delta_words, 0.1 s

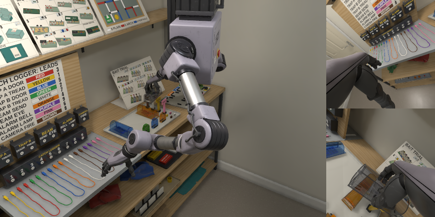R -91 889 1816, 0 100 -1, -91 0 41, 50, tips 15 14 124, 23 79 125, 5 78 125, -14 78 121, -34 77 110. L -202 856 989, 0 100 0, 96 0 -28, 96, tips 15 12 123, 26 -105 124, 5 -106 125, -16 -106 122, -40 -102 103. Base. Camera 1060, -1 49 87, 100 2 0

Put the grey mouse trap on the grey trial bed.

R right 29 down 1 away 31 tipaway 1 cw 16 close 15t501515498i499491499m500496499r500499500l500500500 L right 0 tipaway 0
